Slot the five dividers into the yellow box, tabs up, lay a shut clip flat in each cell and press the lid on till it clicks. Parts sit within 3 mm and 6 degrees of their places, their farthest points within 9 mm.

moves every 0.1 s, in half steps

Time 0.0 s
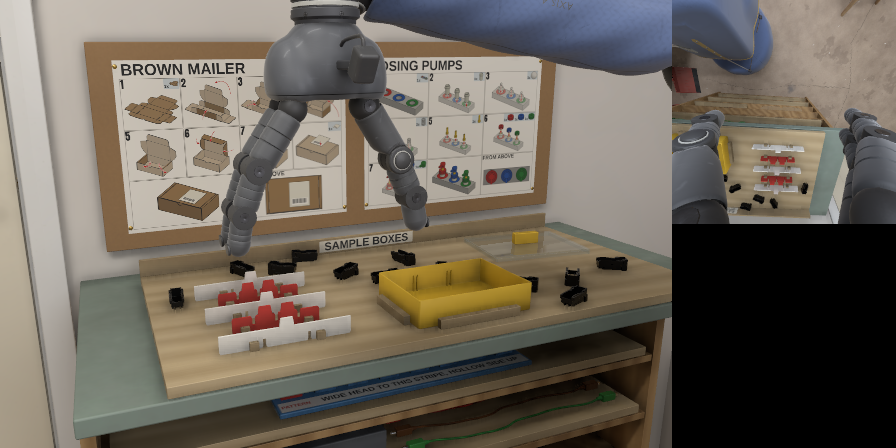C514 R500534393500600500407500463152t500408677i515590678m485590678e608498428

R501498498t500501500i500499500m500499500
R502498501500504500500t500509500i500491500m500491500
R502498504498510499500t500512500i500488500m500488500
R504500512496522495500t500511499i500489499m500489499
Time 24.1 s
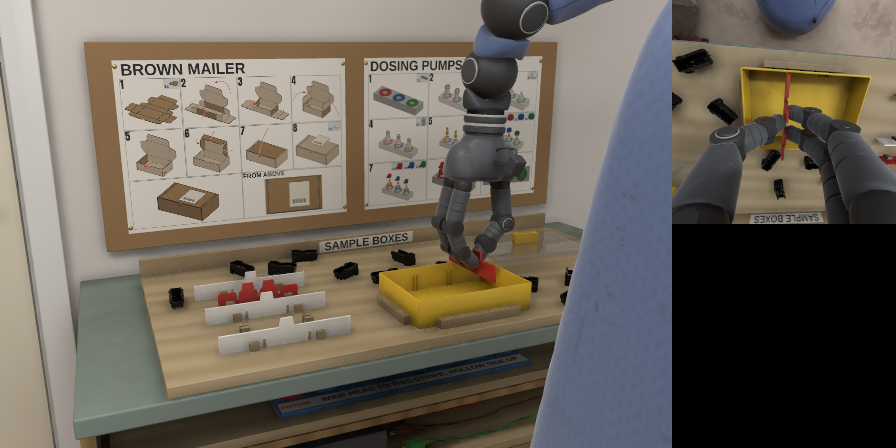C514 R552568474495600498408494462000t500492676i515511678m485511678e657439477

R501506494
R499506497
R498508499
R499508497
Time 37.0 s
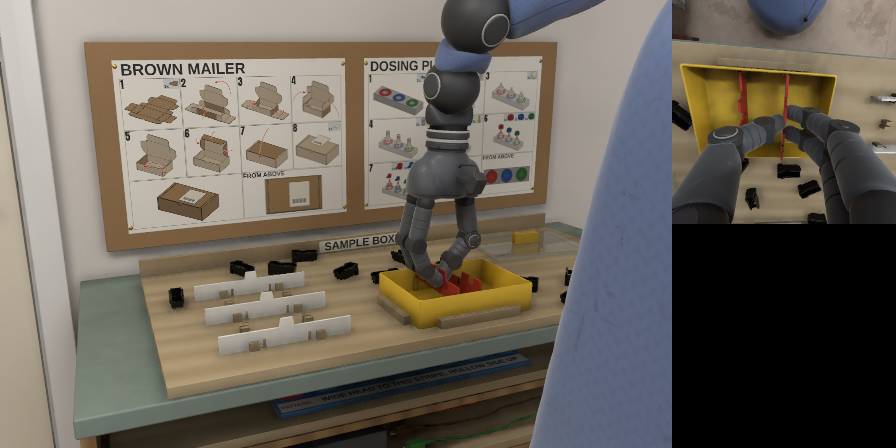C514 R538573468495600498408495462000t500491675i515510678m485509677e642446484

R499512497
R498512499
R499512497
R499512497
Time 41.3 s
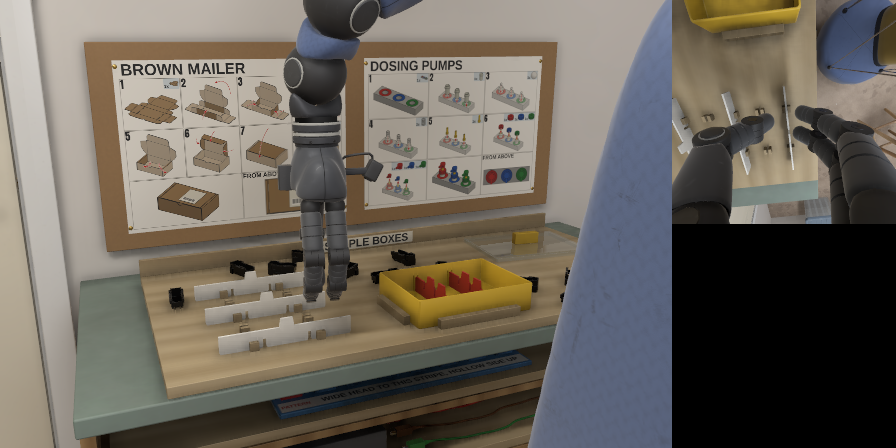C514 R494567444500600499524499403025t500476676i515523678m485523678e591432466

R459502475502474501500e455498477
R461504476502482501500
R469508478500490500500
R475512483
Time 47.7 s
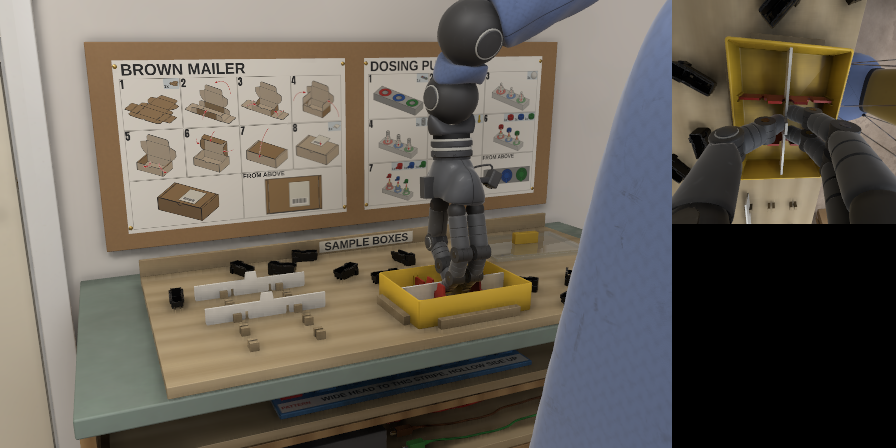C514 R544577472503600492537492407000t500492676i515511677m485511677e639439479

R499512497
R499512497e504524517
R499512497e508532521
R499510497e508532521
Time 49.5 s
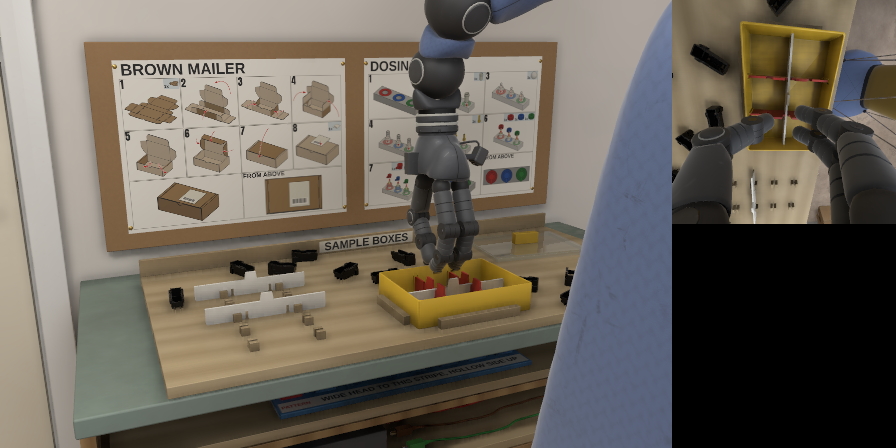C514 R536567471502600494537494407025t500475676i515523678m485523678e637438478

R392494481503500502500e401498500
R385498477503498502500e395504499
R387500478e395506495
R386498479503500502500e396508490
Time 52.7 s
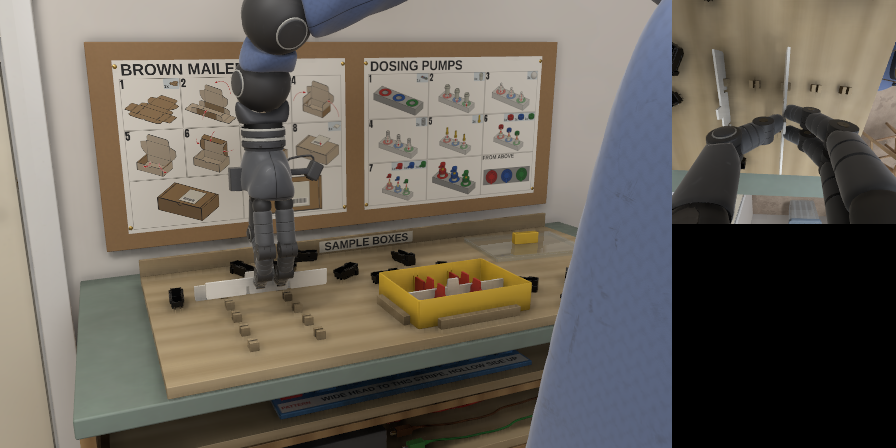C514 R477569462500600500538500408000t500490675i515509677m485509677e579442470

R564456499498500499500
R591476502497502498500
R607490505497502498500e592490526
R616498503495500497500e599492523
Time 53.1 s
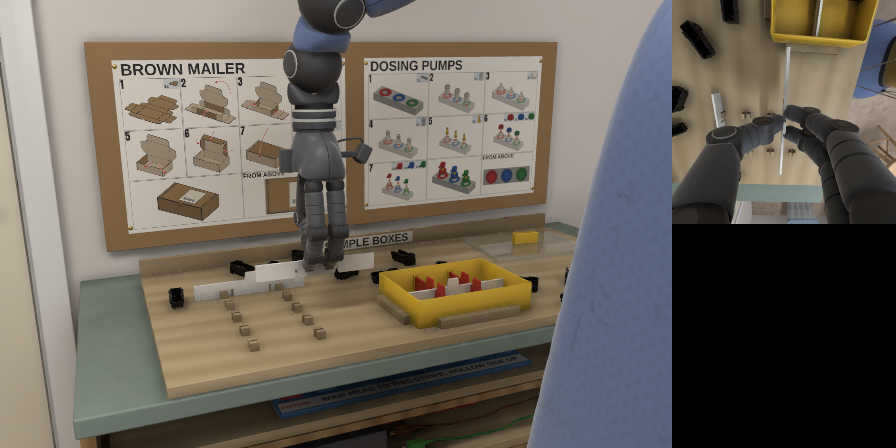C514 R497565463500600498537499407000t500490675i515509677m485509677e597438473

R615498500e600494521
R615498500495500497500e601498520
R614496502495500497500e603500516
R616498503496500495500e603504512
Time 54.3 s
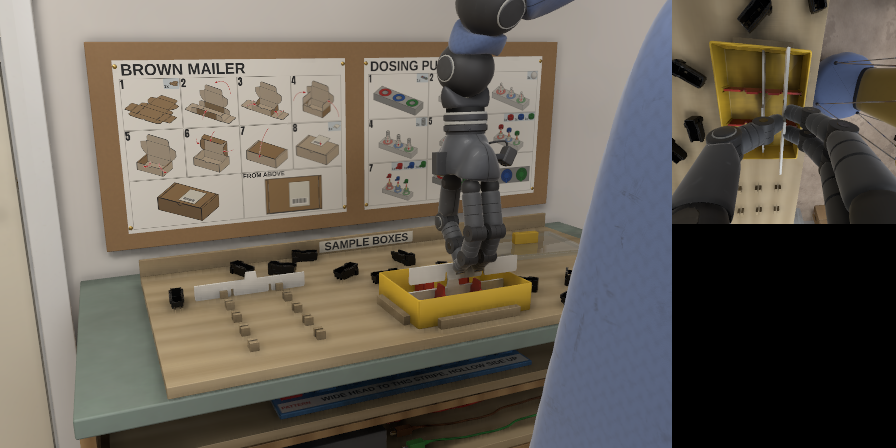C514 R547567464502600492537492408000t500490675i515509677m485509677e646438478

hold
hold
hold
R498500499
R499504497
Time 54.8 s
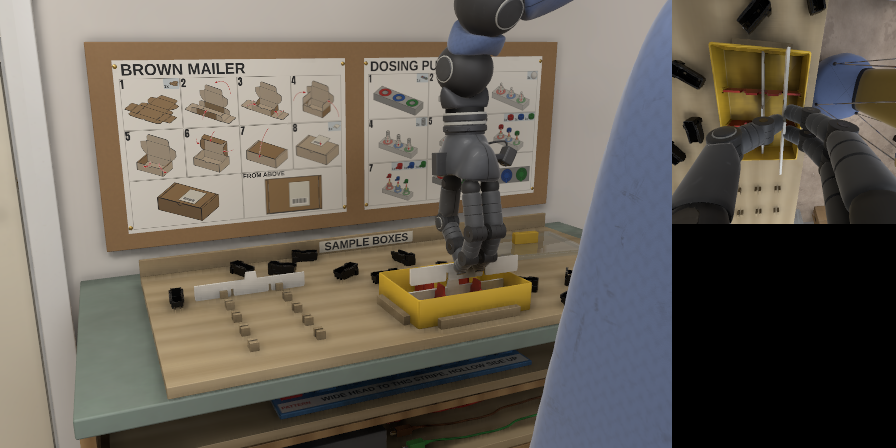C514 R547567464503600492537491408000t500490675i515509677m485509677e646438478

R499506497
R499506497502502501500
R499504497
R499506497
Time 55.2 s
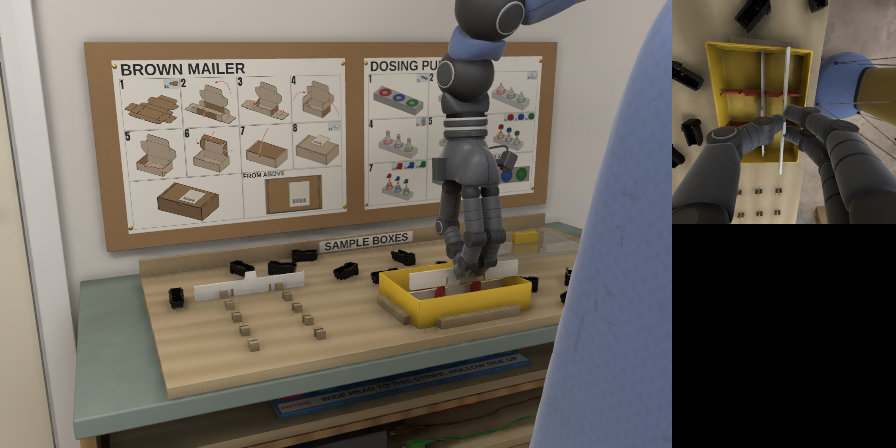C514 R547569464503600493536492407000t500490675i515509677m485509677e646439479

R499506497
R499508497
R499508497
R499510497
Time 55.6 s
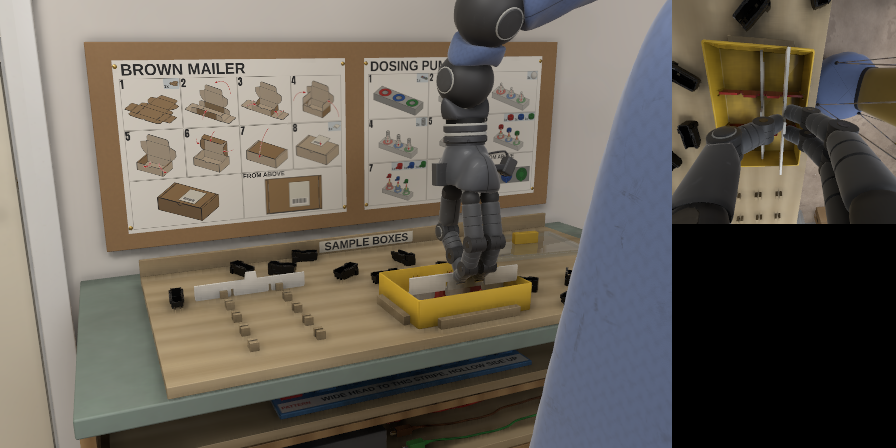C514 R547571464503600493536492407000t500490675i515509677m485509677e645440480

R499510497
R499512497
R499510497
R499510497
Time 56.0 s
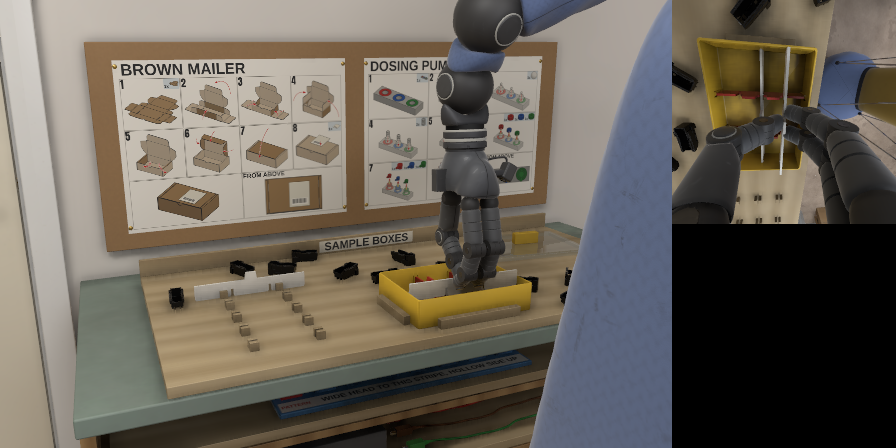C514 R547573464503600493536492407000t500490675i515509677m485509677e644441481

hold
hold
hold
R499498497
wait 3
Rt500519491i500483492m500484493
Rt500508496i500493497m500493497
Rt500499500i500501500m500501500
Rt500498500i500502500m500502500
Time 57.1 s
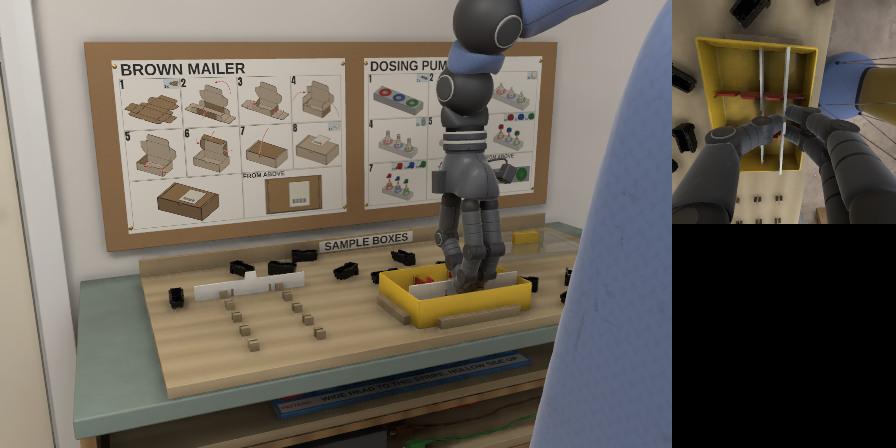C514 R547573464503600493537492407000t500488676i515510678m485510677e644442481

Rt500497500i500503500m500503500
Rt500497500i500504500m500504500
Rt500497500
Ri500504500m500503500
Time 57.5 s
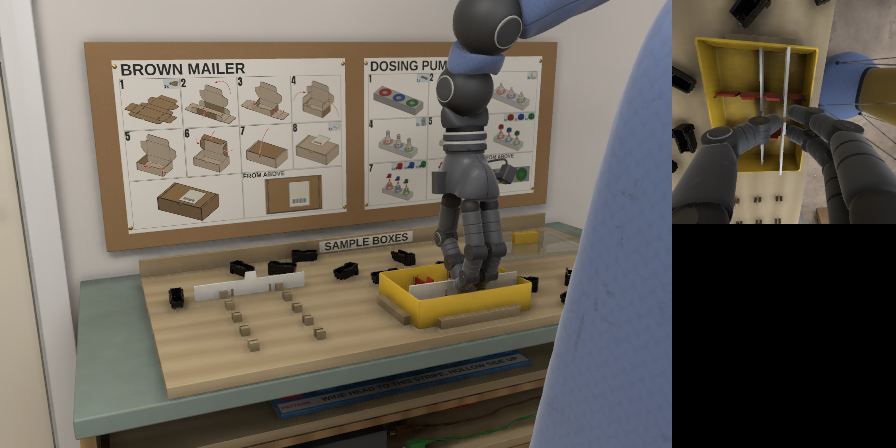C514 R547573464503600493536492407006t500485676i515514678m485514677e644442481

Rt500498500m500503500
R499496497t500498500
R499494497t500498501
R499484497m500501501
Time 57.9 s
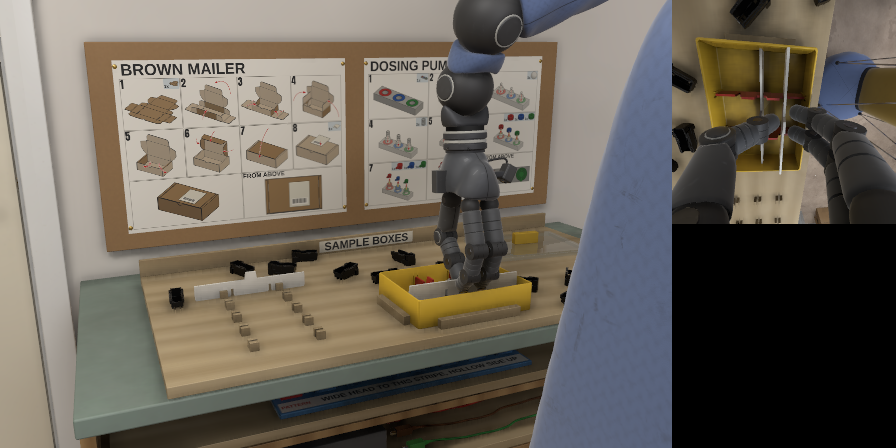C514 R547573464503600493537492407012t500482676i515516678m485517677e644442481

R499474497
R499478497i500501500
R499490497
hold
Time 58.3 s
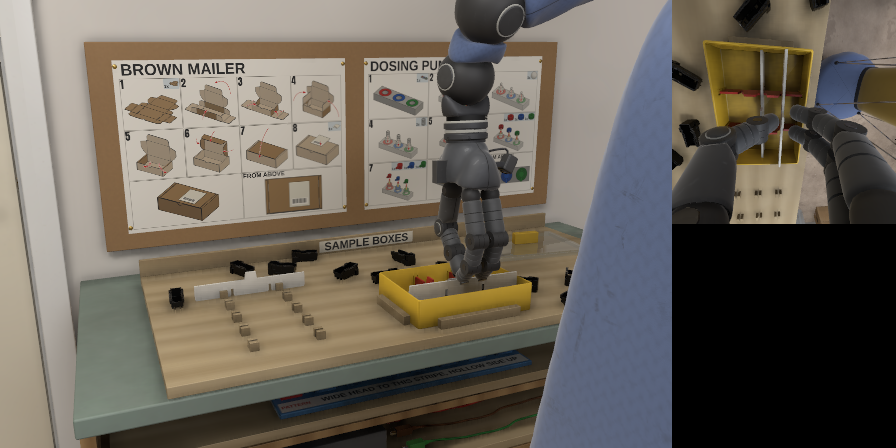C514 R547569464502600493537492407013t500482677i515517678m485517678e645440479

hold
R499486497t500493500i500507500m500507500
R501476494t500485500i500515500m500515500
R506472483t500478500i500522500m500522500
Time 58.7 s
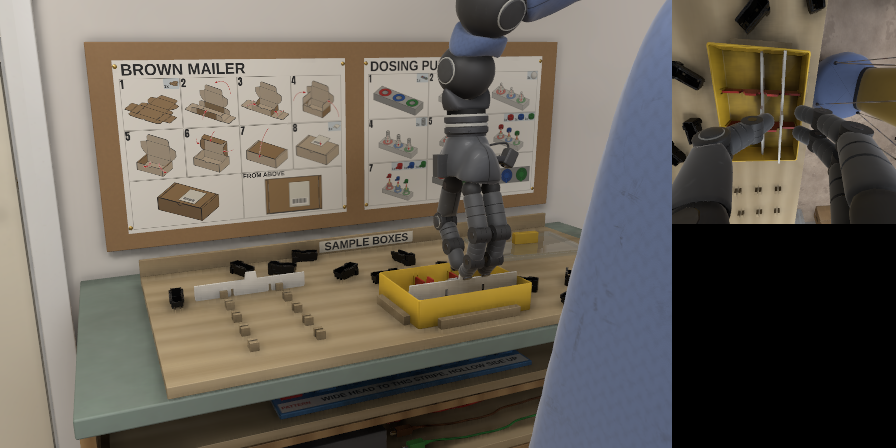C514 R548567464503600493536492407032t500472677i515526678m485527678e646439479

R510476469502500501500t500474500i500526500m500526500
R514484457504500500500t500473500i500527500m500527500e516486486
R518494452506500501500t500473500i500528500m500527499e513486487
R518498448508498502500t500477500i500524500m500524499e512488488
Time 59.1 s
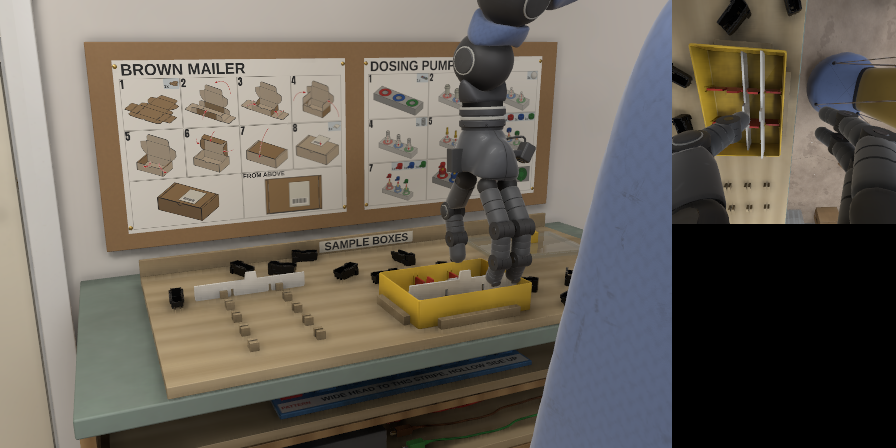C514 R551564455501600496537496407099t500438677i515560678m485559679e649436476

R519498450508498502500e512492491
R516500458e509496496
R512504470502500501500e507500500
R503502483
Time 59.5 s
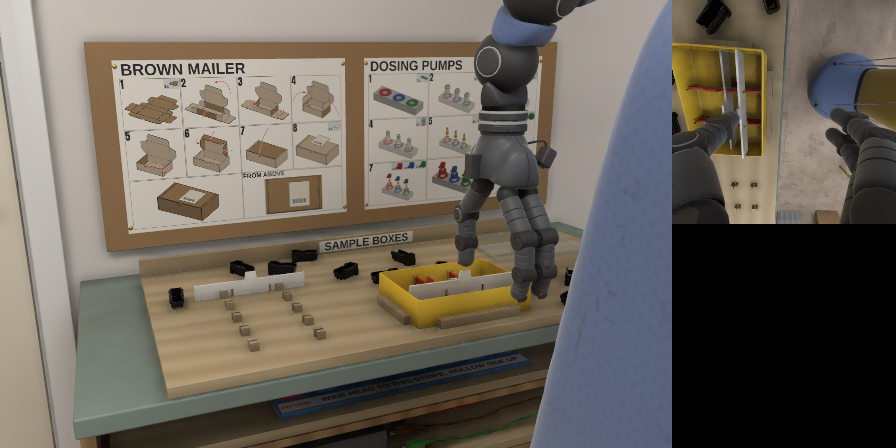C514 R554565448500600500537500407119t500428677i515570678m485570678e650434474

R500500493
hold
hold
R498498496
R498502496
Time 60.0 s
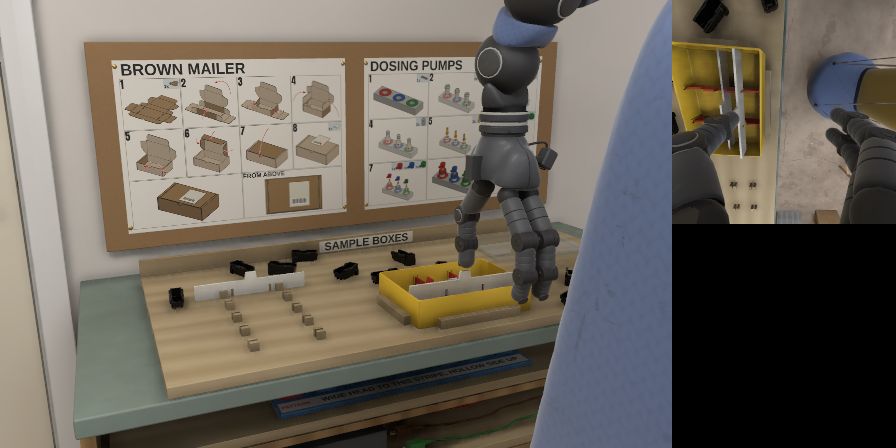C514 R554565447500600500537500407120t500428677i515570678m485570678e650434474

R498506496
R498510496
R499510497
R499510497
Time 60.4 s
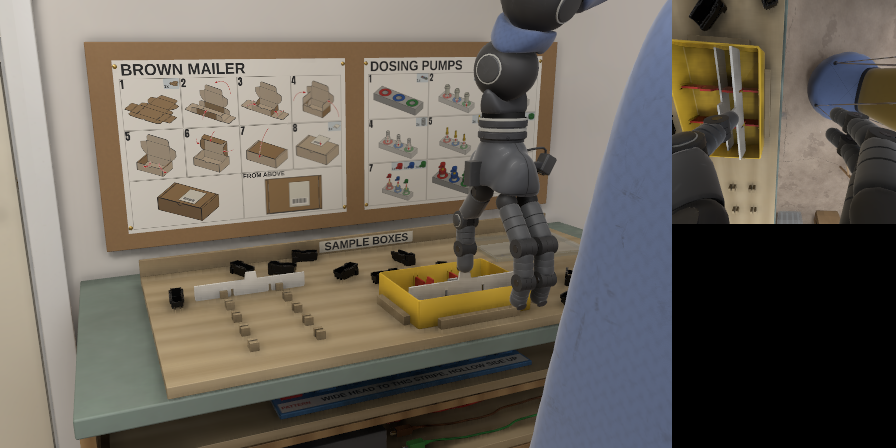C514 R553567447500600500537500407120t500428677i515570678m485570678e649435475

R499512497
R499514497
R501512498t500501500
R501512498
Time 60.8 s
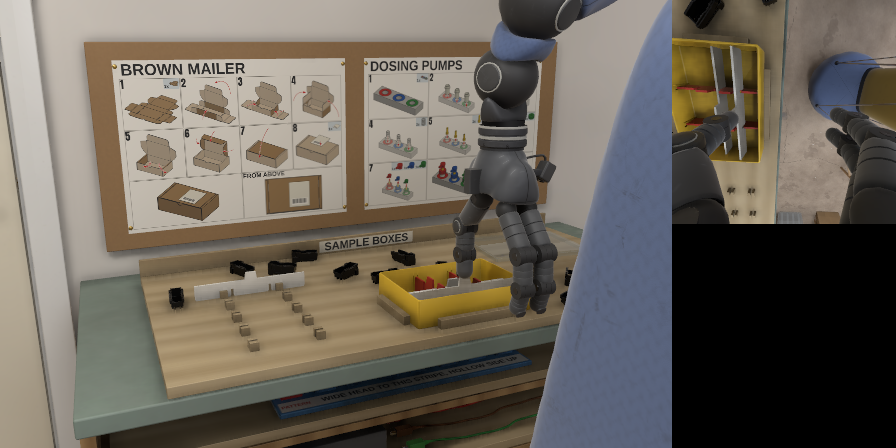C514 R553570448500600500537500407120t500428677i515570678m485570678e648436476

R499512497
R499512497
R499512497t500501500
R500514496
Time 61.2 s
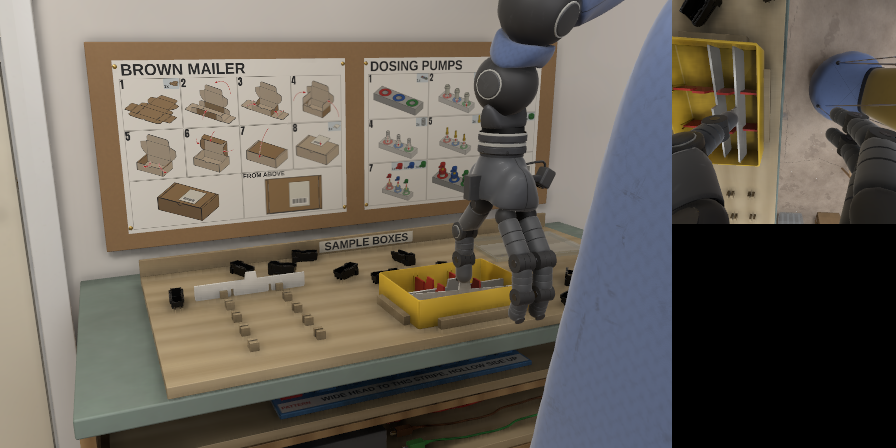C514 R553572448499600501537501407121t500427676i515570678m485570678e647437477

R500516496
R502516497
R501516498t500503501
R499498497500500500500
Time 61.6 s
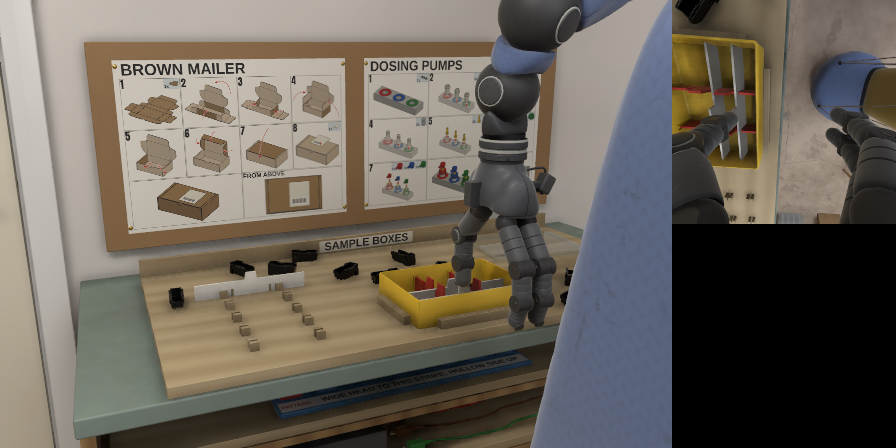C514 R553573448499600502538502407121t500427676i515570678m485570678e646438478

R501496498497500498500
hold
R499500497
hold
hold
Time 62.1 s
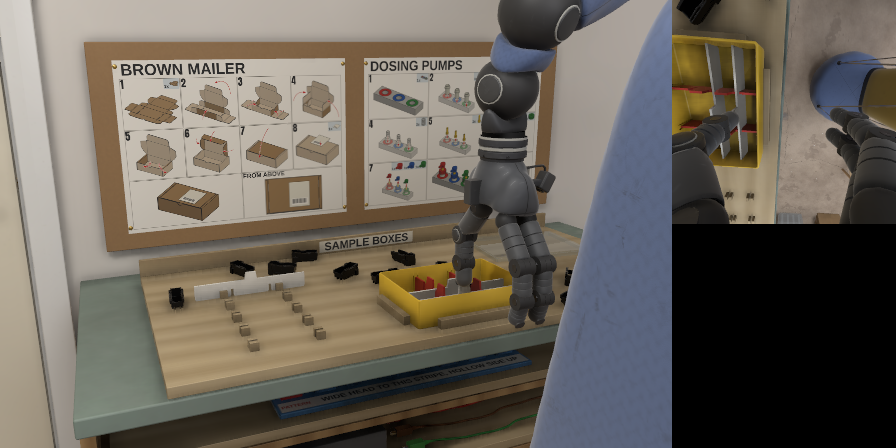C514 R553573448499600501538502407120t500428676i515570678m485570678e646438478

R501486498497502498500
R501474498
R500478496
Rt500499500
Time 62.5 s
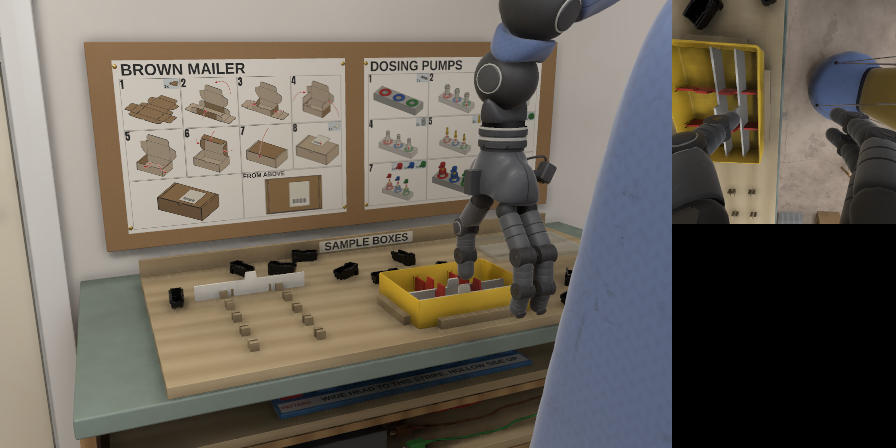C514 R554570448500600500537500407119t500429677i515570678m485570678e648437477

hold
R498498499
R498496499t500504500i500496500m500495500
R498486499t500512500i500488500m500487500
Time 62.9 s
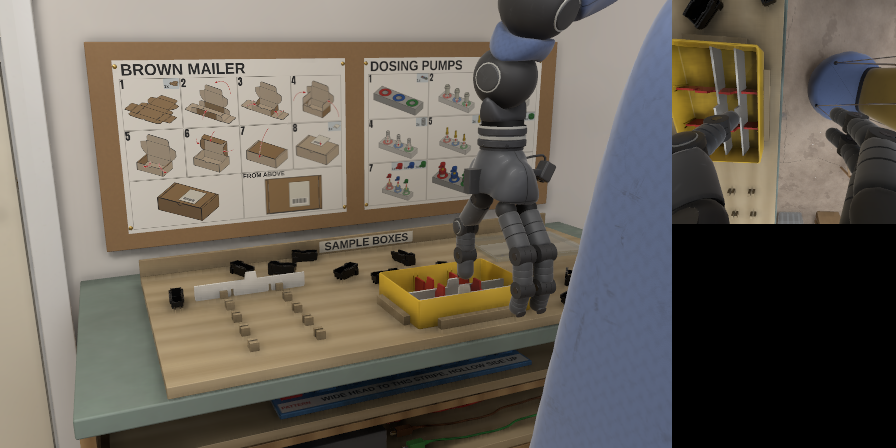C514 R554569448500600500537500407118t500429677i515570678m485570678e648437477

R493478500m500487500
R471476508t500508500i500488500m500487500e488488493
R449480518t500504500i500488500m500487500
R430486525t500504500i500488500m500488500
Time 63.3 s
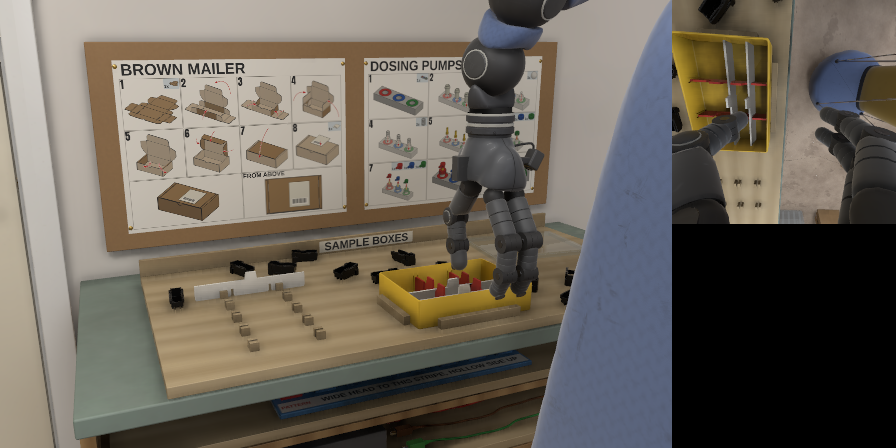C514 R548565450500600500537500407091t500441677i515555678m485553678e645435475

R424494528500498500500t500506500i500488500m500488500
R420498531t500508500i500488500m500488500e435504507
R423500530t500509500i500488500m500488500e434504504
R421498529t500511500i500488500m500488500e436506505
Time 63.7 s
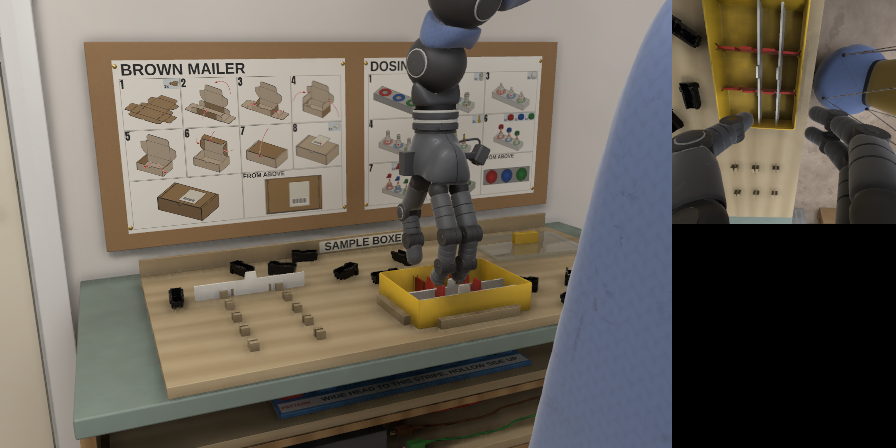C514 R532565457501600499538499407068t500449677i515540678m485538678e630435476

R421498529t500512500i500488500m500488500e436508505
R420498531t500512500i500488500m500489500e435510502
R420498531t500512500i500495500m500495500e436510501
R421498529t500513500i500495500m500496500e436510501
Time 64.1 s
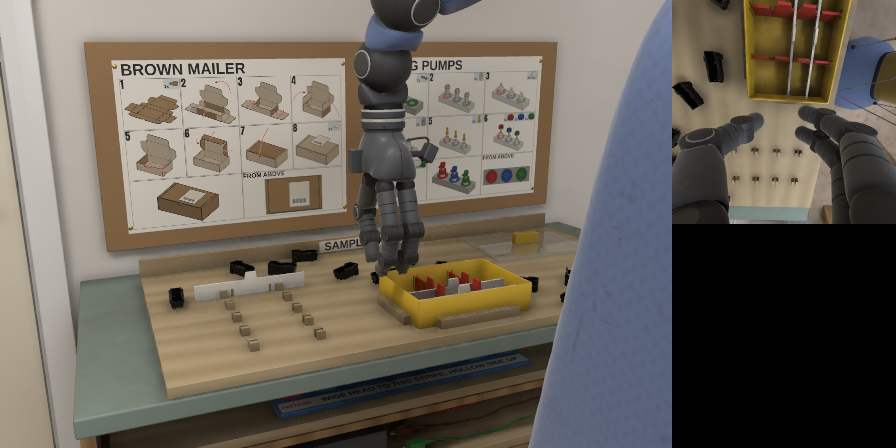C514 R515565464501600499538499407041t500463677i515527678m485526678e616436476

R421498529t500505500i500499500m500499500e436512498
R423500530t500506498i500492499m500493499e434514497
R422498532t500504500i500498500m500499500e435514495
R420496531t500507498i500496499m500496499e433514494
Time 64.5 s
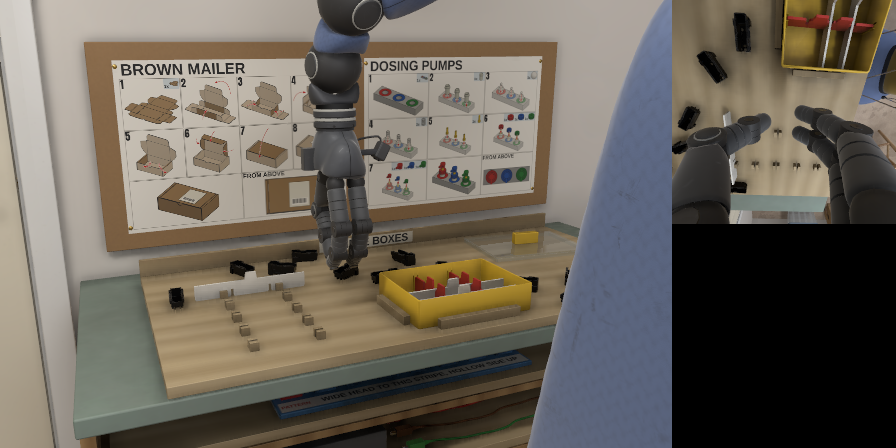C514 R499565471501600499538499407027t500472676i515522678m485522678e601438475

R421498529t500514496i500492497m500492497e433516491
R421500529t500501500i500501500m500501500
R423498530t500497502
R423498530m500506502
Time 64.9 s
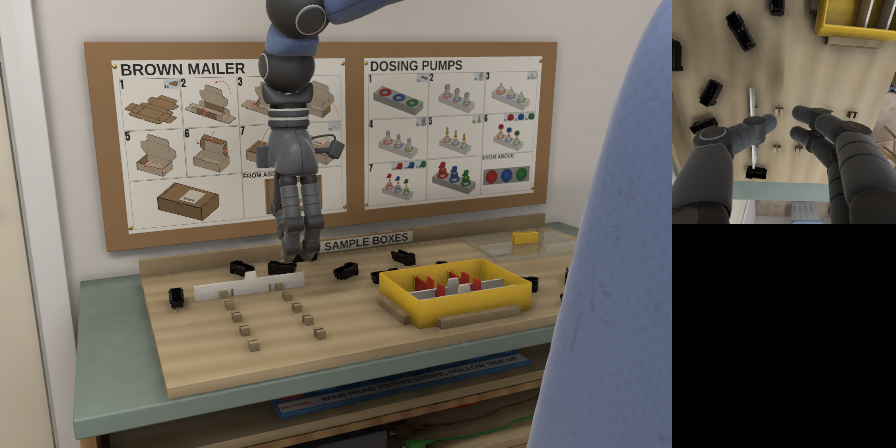C514 R482565478501600499538499407021t500478675i515521677m485521677e587441472

R423500530m500503501
R428508526502498501500
R437514522
R459522513
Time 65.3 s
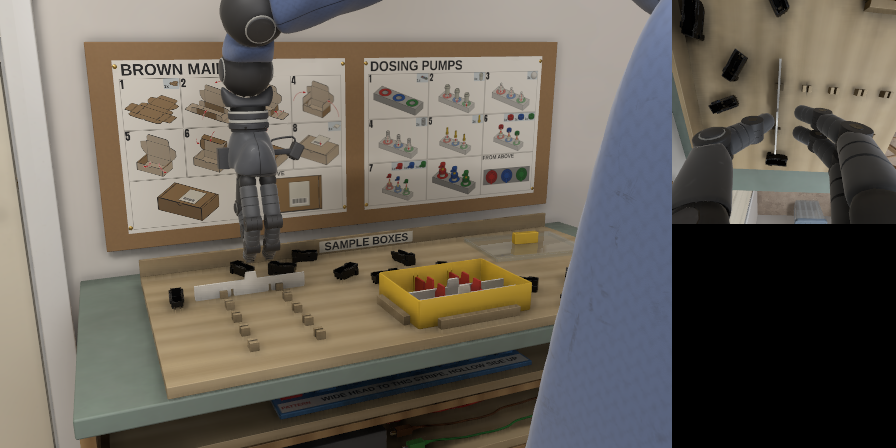C514 R468566484501600499538499408025t500475677i515523678m485523678e572446469

R482522506
R497514501
Re499504502
hold
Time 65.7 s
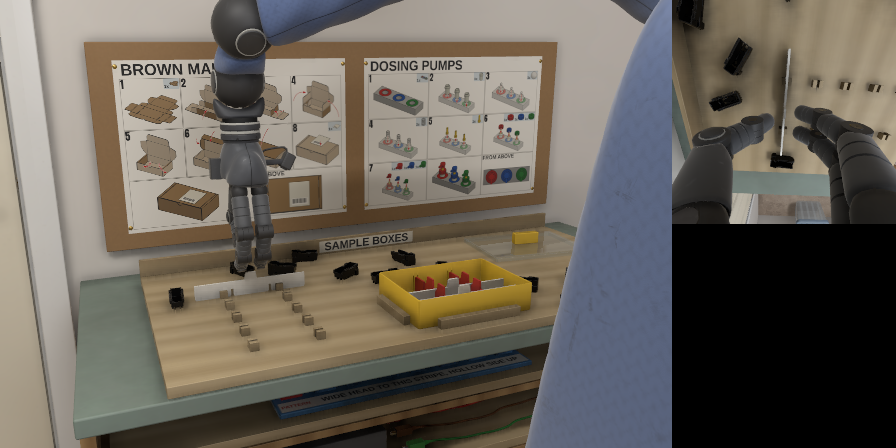C514 R465570485500600500538500408025t500475677i515523678m485523678e570448469

hold
R501508498t500504500i500497500m500496500
R506518499500502500500t500505500i500496500
R506528499t500505500i500496500m500496500
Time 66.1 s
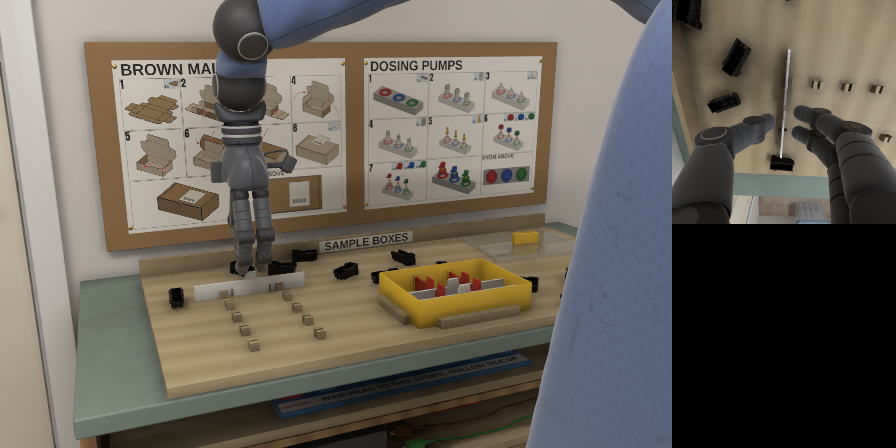C514 R466572485500600500538500408020t500478677i515521678m485521678e570449470

R503532499t500505500i500496500m500496500
R499530497t500505500i500496500m500496500
R499520497t500505500i500496500m500496500
R499510497t500505500i500496500m500495500
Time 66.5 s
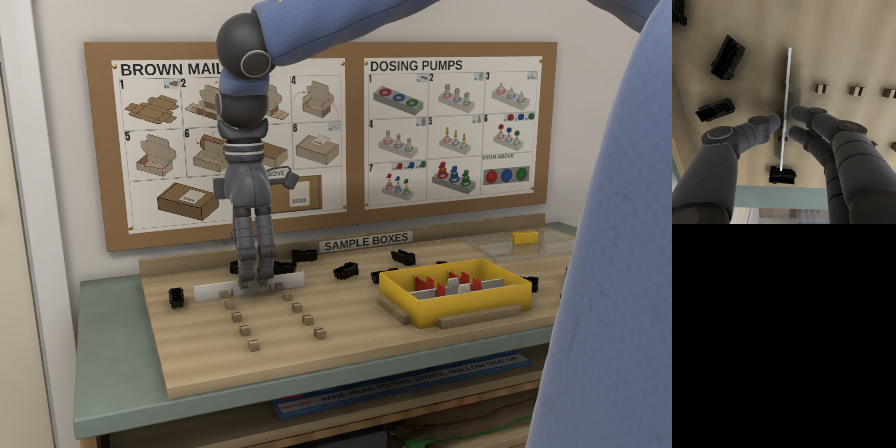C514 R466578485500600500538500407009t500484677i515516678m485516678e570453472

Rt500505500i500496500m500495500
Rt500505500i500496500m500495500
Rt500505500i500496500m500495500
Rt500500499i500495500m500499500
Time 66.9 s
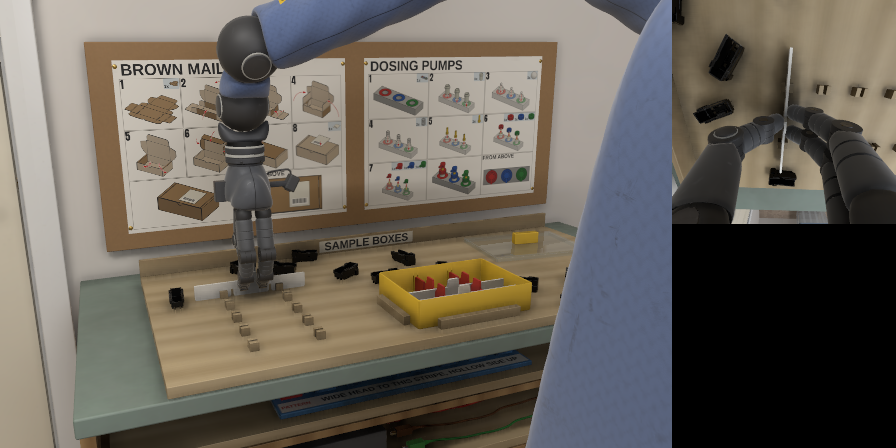C514 R466579485500600500538500407000t500489677i515512678m485512678e570453472

R499496497t500505497i500497498m500496498
R499488497t500515492i500490495m500489495
R499474497t500525487i500484492m500482492
R502454497t500525486i500482492m500481491
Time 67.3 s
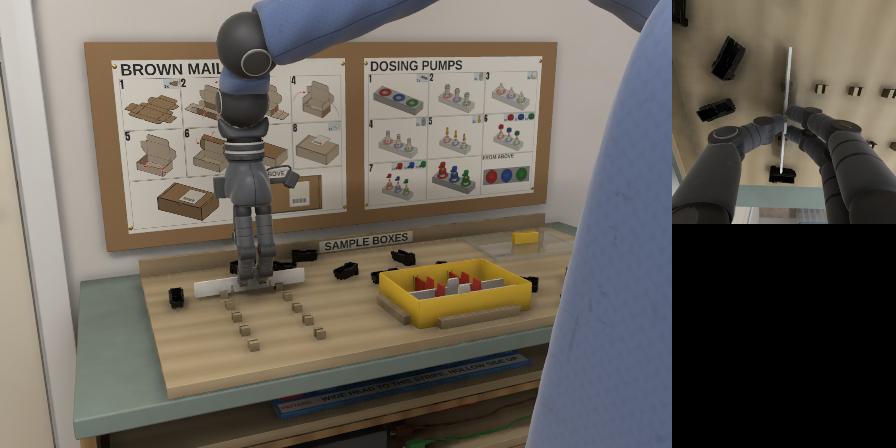C514 R466577485500600500538500407000t500490676i515511677m485511678e570452472

R507442497e509470485
R525444497e525466490
R548456494498500499500t500523487i500482491e546470502
R575474492e568478519
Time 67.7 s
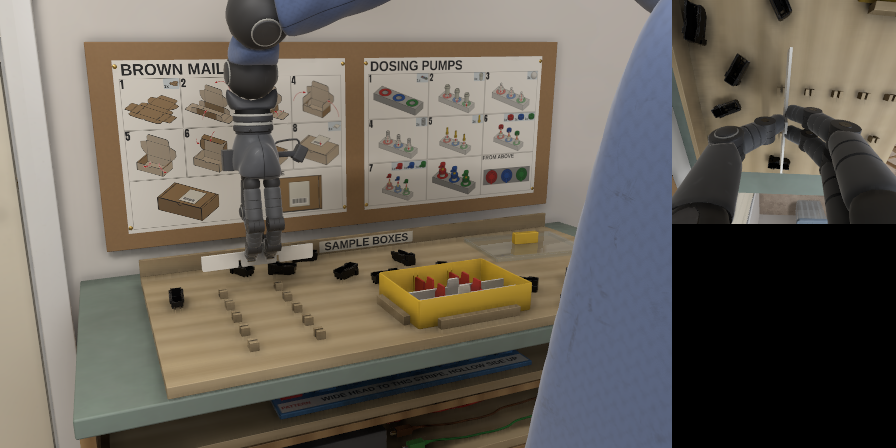C514 R470567485500600500538500407000t500492675i515511677m485511678e577445470

R597488491497500498500e583484525
R606496492497500498500e591488528
R607496490495500497500e590490525
R605498489e590492522
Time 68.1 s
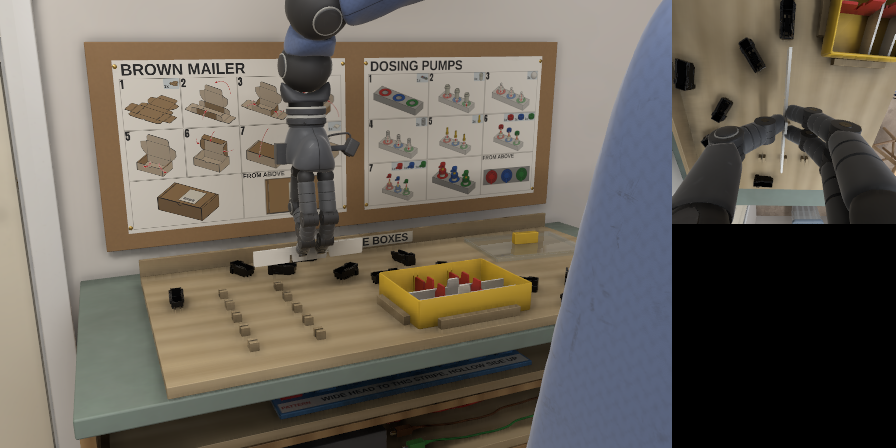C514 R493565483500600497538498407000t500491675i515511677m485511678e597441475

R603498488497500498500e590494518
R605496489497500498500e592494514
R607496490495500497500e591496512
R605498489e591498509
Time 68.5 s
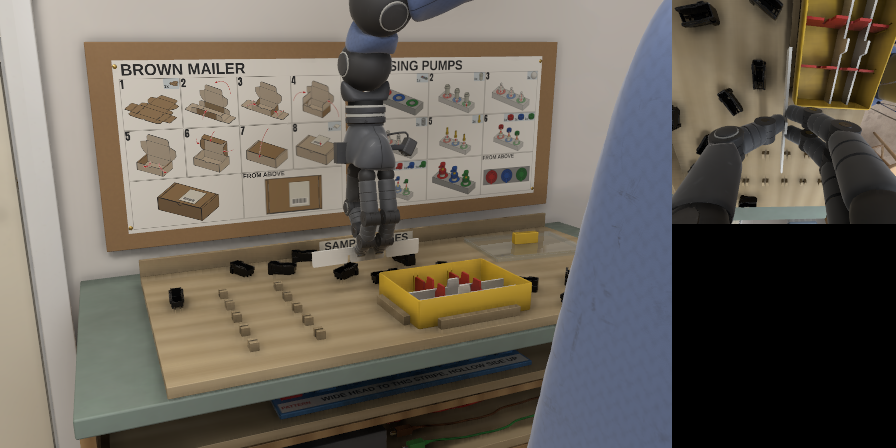C514 R515565481501600495538495407000t500491675i515511677m485511678e618439478

R602498490496500495500m500480490e590500506
R598500490e585502503
R587502492e576504502
R561506493e552506504
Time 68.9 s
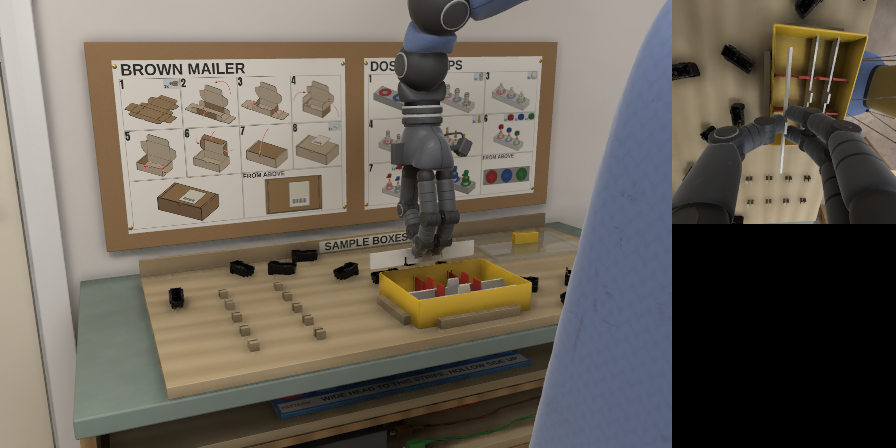C514 R534565480502600494538493408000t500491675i515511677m485510677e636438479

R534508495498500499500e527508505
R512506496
hold
R499498497499500497500
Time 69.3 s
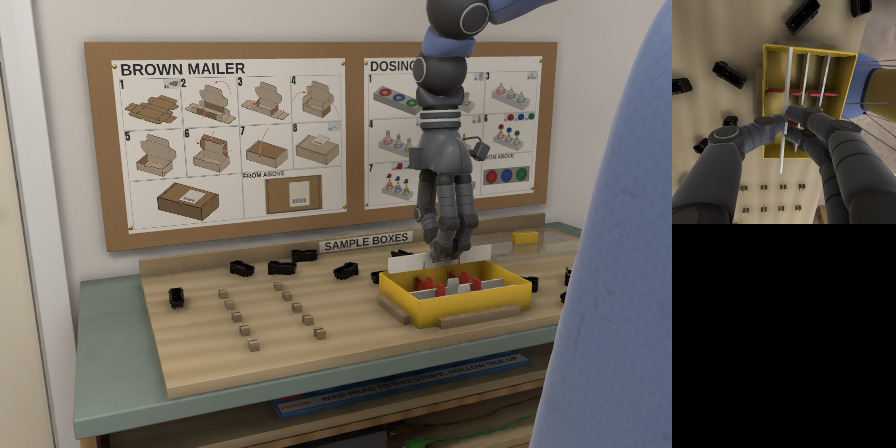C514 R541567479502600493538492408000t500491675i515511677m485510677e641439479

hold
hold
hold
R499500497
R501504498
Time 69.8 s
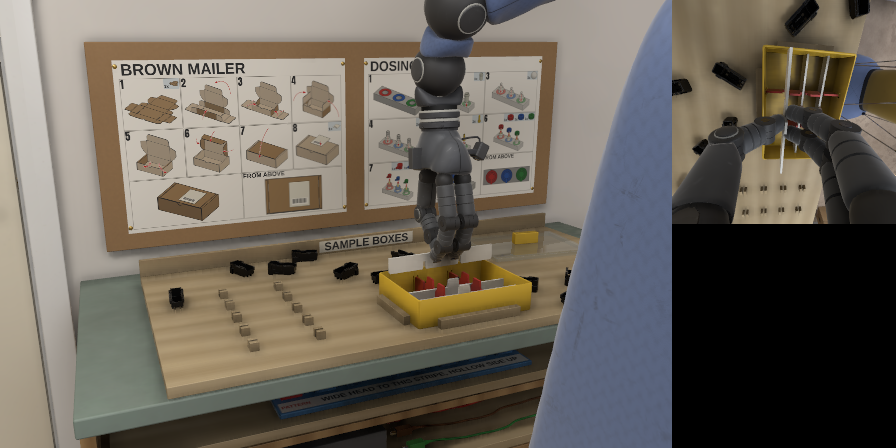C514 R541567479503600492537492408000t500491675i515511677m485510677e640439479

R501506498
R501506498
R501506498
R499506497
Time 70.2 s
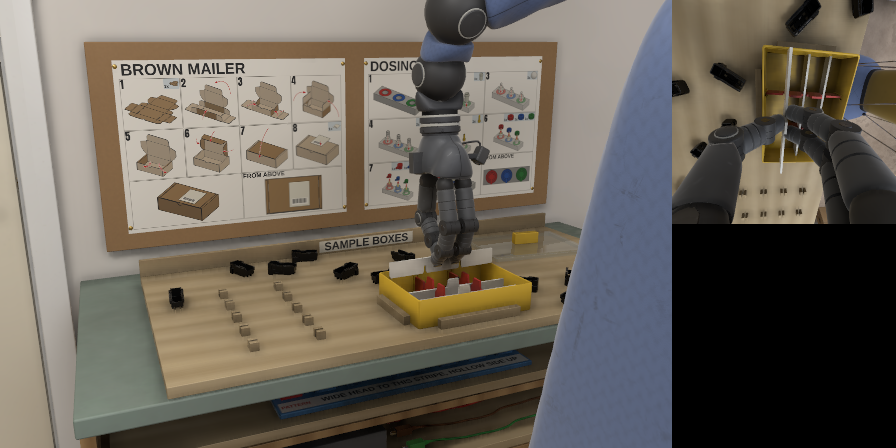C514 R541569479503600492537492408000t500491675i515511677m485510677e640440480

R499508497
R499508497
R499508497
R499508497
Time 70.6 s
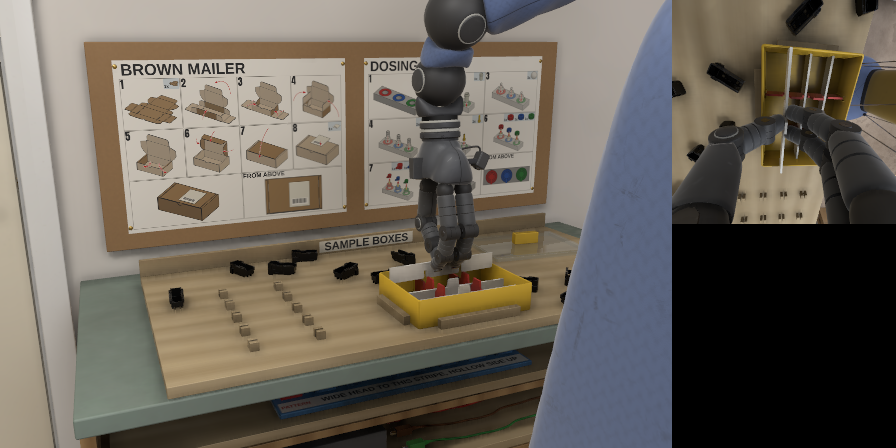C514 R541571479503600492537492408000t500491675i515511677m485510677e639441481

R499510497
R498512499
R498512499
R499510497
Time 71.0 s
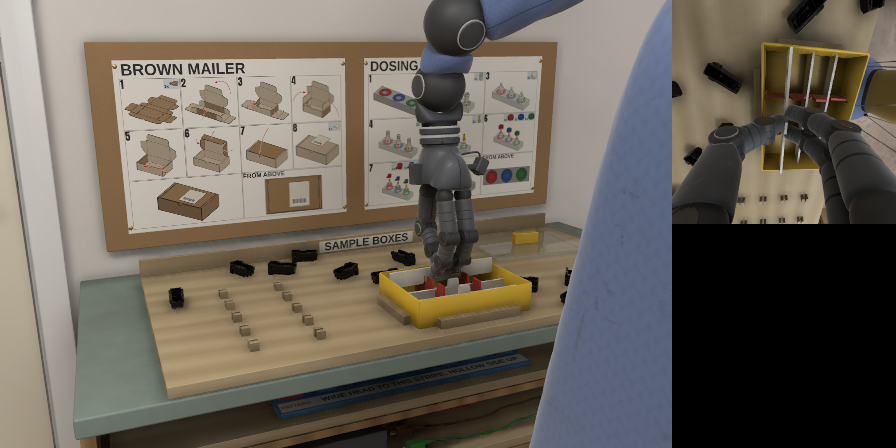C514 R541573479503600492537492408000t500491675i515511677m485510677e639442482

hold
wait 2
Rt500517491i500486494m500485493
Rt500506497i500495498m500495498
Rt500499500i500501500m500501500
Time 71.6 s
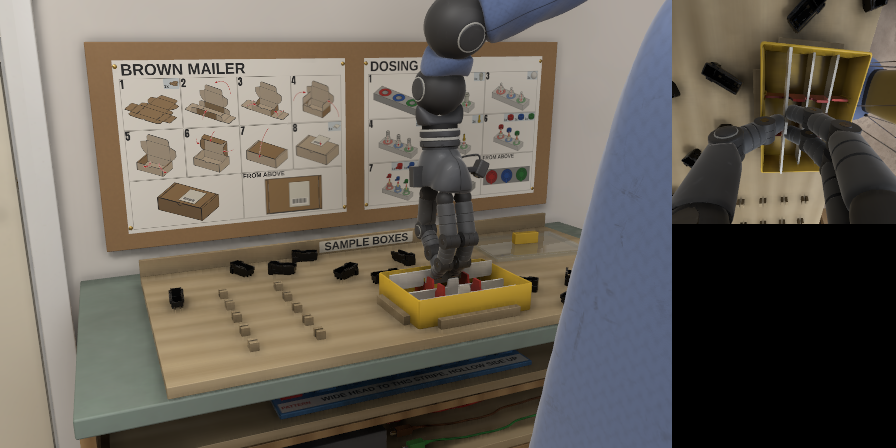C514 R541574479503600492537492408000t500491676i515511677m485511677e639443482

Rt500498500i500502500m500502500
Rt500497500i500503500m500503500
Rt500497500i500504500m500504500
Rt500497500
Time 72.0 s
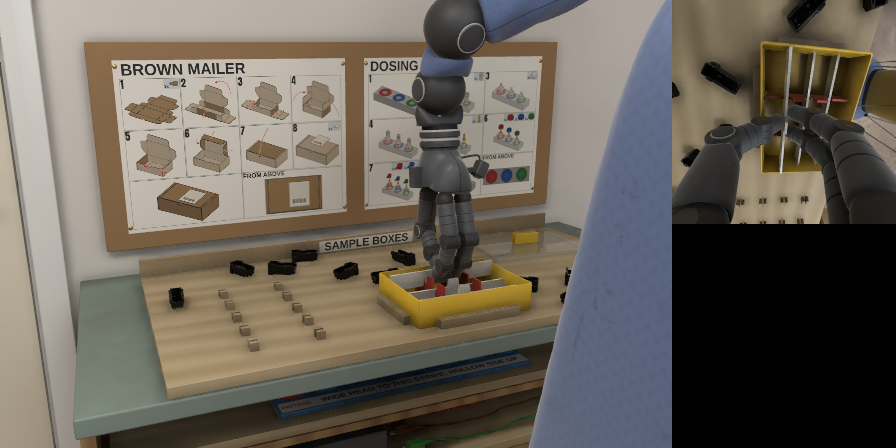C514 R541574479503600492537492408004t500487676i515514677m485514678e639443482

Rt500496500i500501500
Rt500496500i500501500
Rm500501500
Rt500497501i500501501
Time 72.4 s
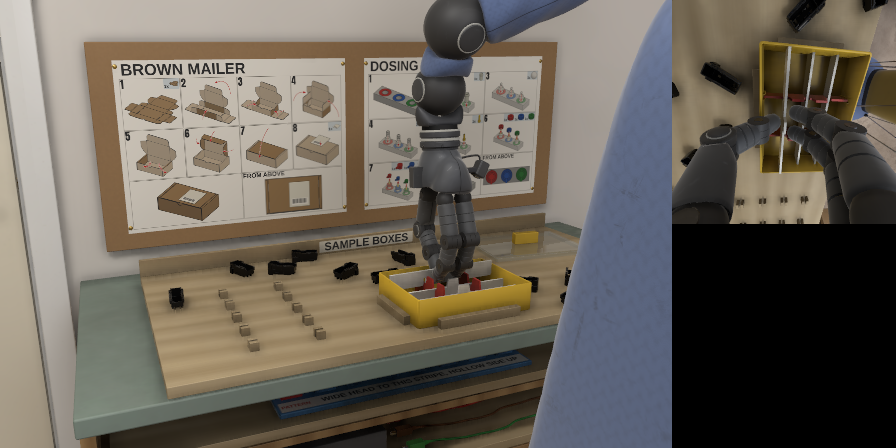C514 R541574479503600492537492408010t500483676i515516677m485516678e639443482

R498494499
R498490499
R499482497
R499474497
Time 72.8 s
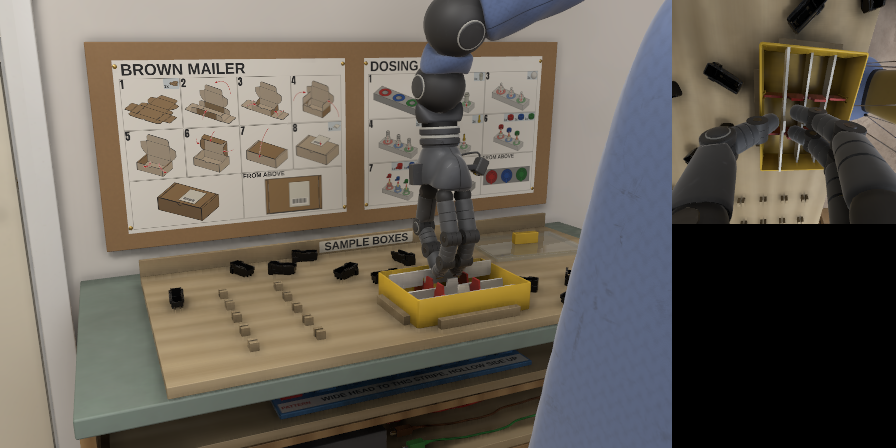C514 R541572479503600492537492408012t500482677i515517678m485517678e639442482

R499480497
R499490497
hold
hold
R498486496t500492500i500508500m500509500e504492493
